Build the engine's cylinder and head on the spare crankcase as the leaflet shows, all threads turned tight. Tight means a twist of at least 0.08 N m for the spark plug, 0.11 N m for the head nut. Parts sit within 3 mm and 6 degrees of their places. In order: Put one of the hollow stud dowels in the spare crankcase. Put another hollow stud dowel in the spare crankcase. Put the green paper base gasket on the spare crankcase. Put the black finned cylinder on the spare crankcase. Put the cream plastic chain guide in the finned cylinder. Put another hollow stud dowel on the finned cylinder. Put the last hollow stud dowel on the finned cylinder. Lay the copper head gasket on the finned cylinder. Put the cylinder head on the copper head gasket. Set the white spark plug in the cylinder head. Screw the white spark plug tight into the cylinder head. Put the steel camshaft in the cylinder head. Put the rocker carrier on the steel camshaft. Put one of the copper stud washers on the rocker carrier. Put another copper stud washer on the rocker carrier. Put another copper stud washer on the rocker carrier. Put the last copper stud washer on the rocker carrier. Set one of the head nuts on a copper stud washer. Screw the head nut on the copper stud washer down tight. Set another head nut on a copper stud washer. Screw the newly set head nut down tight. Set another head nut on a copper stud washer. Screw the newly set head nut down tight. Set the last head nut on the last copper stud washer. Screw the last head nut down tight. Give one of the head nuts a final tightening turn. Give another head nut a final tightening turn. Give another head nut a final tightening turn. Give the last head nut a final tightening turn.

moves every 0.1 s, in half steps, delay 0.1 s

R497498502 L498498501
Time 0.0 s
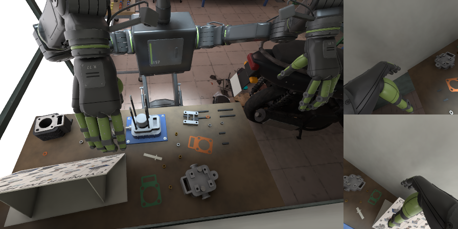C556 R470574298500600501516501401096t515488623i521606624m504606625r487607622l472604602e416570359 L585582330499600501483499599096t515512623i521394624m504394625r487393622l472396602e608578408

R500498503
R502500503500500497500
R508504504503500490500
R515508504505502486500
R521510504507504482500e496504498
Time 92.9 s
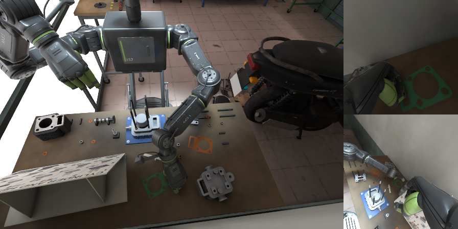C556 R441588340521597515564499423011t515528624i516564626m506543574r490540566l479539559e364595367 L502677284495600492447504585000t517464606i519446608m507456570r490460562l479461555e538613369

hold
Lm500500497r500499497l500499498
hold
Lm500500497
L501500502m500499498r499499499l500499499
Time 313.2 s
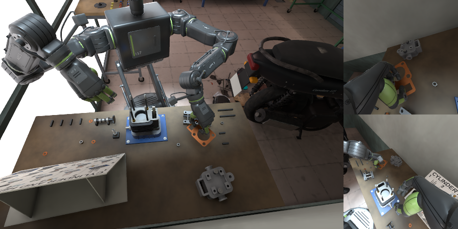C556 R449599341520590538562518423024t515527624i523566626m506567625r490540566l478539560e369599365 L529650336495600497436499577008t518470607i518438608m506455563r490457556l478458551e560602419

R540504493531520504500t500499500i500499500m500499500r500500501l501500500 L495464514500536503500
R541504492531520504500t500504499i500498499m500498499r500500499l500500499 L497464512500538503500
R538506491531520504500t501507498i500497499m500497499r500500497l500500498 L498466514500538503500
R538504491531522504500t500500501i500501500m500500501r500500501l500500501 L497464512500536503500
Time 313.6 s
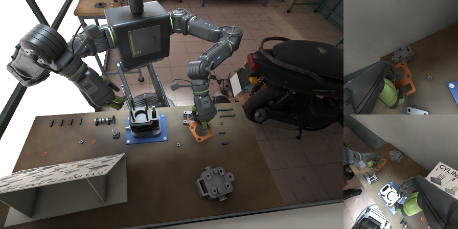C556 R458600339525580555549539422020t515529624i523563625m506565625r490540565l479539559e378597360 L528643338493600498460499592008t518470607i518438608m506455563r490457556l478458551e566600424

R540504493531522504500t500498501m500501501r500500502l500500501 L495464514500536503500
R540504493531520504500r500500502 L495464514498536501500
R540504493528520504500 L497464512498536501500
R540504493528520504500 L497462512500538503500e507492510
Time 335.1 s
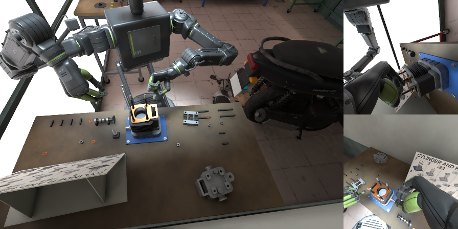C556 R441602344537587534531523408006t515537624i524557625m506557626r490540566l478540559e359601372 L483633362473544414594493467000t521456580i517453624m506456575r490460566l478461560e574629436

R502494503481468502500 L498530504481514494500
R501492504481470502500 L501522502486512495500
R501492504481470502500 L501514502490508497500
R501492504480470503500 L502506503494504499500
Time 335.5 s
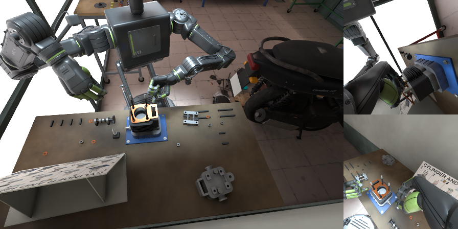C556 R440601343528592529552511415006t515537624i524557625m506557626r490540566l478540559e359602372 L482639362465534413590486459000t521456580i517453624m506456575r490460566l478461560e574635439

R502494506482472503500 L502502503
R502494506484474502500
R501494504487480502500
R500494503491486502500
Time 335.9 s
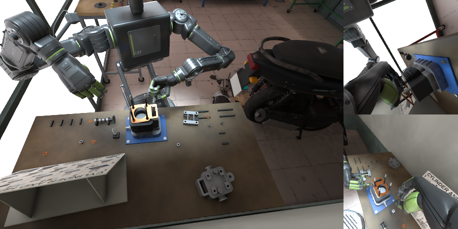C556 R440600344521595521568502426006t515537624i524557625m506557626r490540566l478540559e359602372 L482639362464532412589485458000t521456580i517453624m506456575r490460566l478461560e574637440

R501496504493490500500
R502496503496494501500
hold
hold
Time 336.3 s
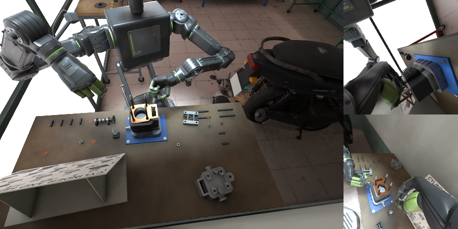C556 R440600344519597518572499431006t515537624i524557625m506557626r490540566l478540559e359602372 L482639362464533412589485458000t521456580i517453624m506456575r490460566l478461560e574636440

hold
hold
R501498504
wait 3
L501496502
L502494499
L499494496
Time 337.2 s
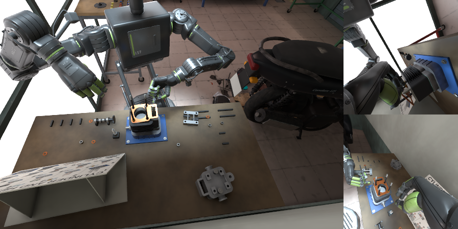C556 R440600344519597519572499431006t515537624i524557625m506557626r490540566l478540559e359602372 L482639362464533412589485458000t521456580i517453624m506456575r490460566l478461560e574636440

L499494496
L502494496
L502494496
L501496494
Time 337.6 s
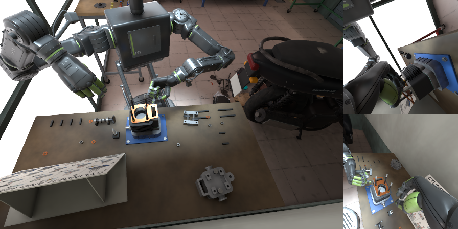C556 R440600344519596519572499431006t515537624i524557625m506557626r490540566l478540559e359602372 L482639361464533412589485458000t521456580i517453624m506456575r490460566l478461560e573636439

L501498494e499492496
L502498493
L504498495
L502498496
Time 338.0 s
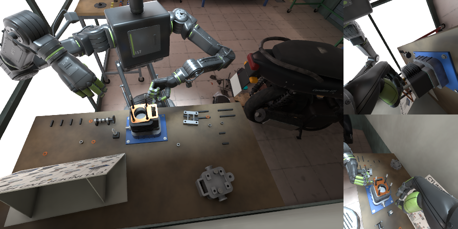C556 R440600344519597518572499431006t515537624i524557625m506557626r490540566l478540559e359602372 L482638359464532412589485458000t521456580i517453624m506456575r490460566l478461560e573635438

L502498496
L501498494
L502498496
L500498497
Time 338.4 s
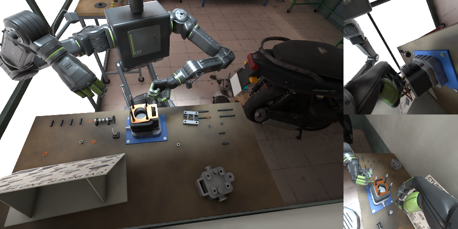C556 R440600344519597519572499431006t515537624i524557625m506557626r490540566l478540559e359602372 L482638357464533412589485458000t521456580i517453624m506456575r490460566l478461560e572635437

hold
L501498502
hold
hold
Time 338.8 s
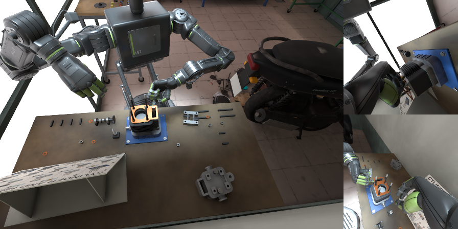C556 R440600344519597519572499431006t515537624i524557625m506557626r490540566l478540559e359602372 L482638357464533412589485458000t521456580i517453624m506456575r490460566l478461560e572635437

hold
hold
L501498504
L500500507
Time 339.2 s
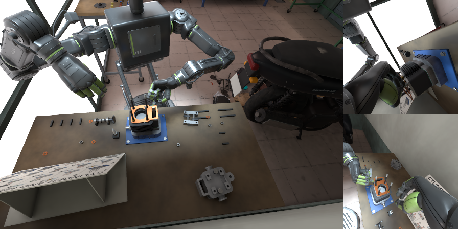C556 R440600344519597519572499431006t515537624i524557625m506557626r490540566l478540559e359602372 L482638357464533412589485458000t521456580i517453624m506456575r490460566l478461560e572635437

L500502510i499499500
L501502512
L501500514i499498501
L501500514
